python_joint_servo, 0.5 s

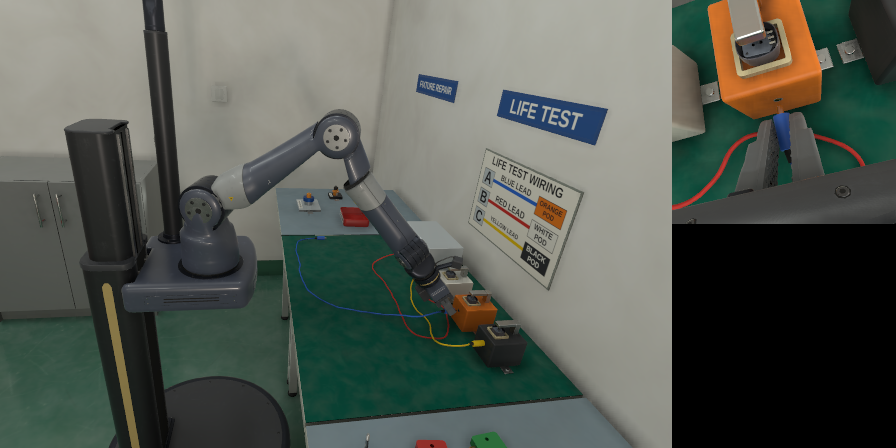R joints 16 62 76 63 11 -75, 690 -137 54, 62 0 -78, 1 -100 1, 13. Torso joints 544. Base. Camera 184 -938 665, 19 89 -40, 98 -17 8
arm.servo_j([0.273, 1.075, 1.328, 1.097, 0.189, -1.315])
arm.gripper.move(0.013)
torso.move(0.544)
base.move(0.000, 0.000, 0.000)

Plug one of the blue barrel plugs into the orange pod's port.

arm.servo_j([0.263, 1.109, 1.235, 0.844, 0.218, -1.048])
arm.gripper.move(0.000)
